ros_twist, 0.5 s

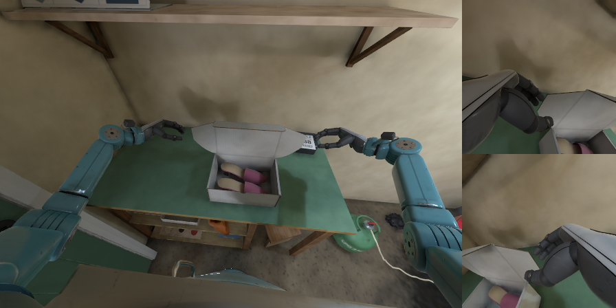R 584 -289 1066, -3 92 -39, 100 1 -4, 34, tips 15 22 125, 21 71 126, 4 71 125. L 567 264 1067, 10 -90 -42, -99 -14 5, 35, tips 15 -22 124, 21 -72 126, 4 -72 125. Base. Head 6 48. Camera 113 9 1476, 67 7 -74, 10 -99 0

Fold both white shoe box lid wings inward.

right_twist: {linear: {x: 0.042, y: 0.035, z: -0.018}, angular: {x: -0.09, y: -0.22, z: -0.35}}
right_gripper: {position: 0.034}
right_thumb: {thumb_x: 0.000, thumb_y: 0.000, thumb_z: 0.000}
right_index: {index_x: 0.000, index_y: 0.000, index_z: 0.000}
right_middle: {middle_x: 0.000, middle_y: 0.000, middle_z: 0.000}
left_twist: {linear: {x: 0.071, y: -0.017, z: -0.020}, angular: {x: 0.03, y: -0.25, z: 0.10}}
left_gripper: {position: 0.035}
left_thumb: {thumb_x: 0.000, thumb_y: 0.000, thumb_z: 0.000}
left_index: {index_x: 0.000, index_y: 0.000, index_z: 0.000}
left_middle: {middle_x: 0.000, middle_y: 0.000, middle_z: 0.000}
cmd_vel: {linear: {x: 0.000, y: 0.000}, angular: {z: 0.000}}
head: {pan: 0.00, tilt: 0.00}
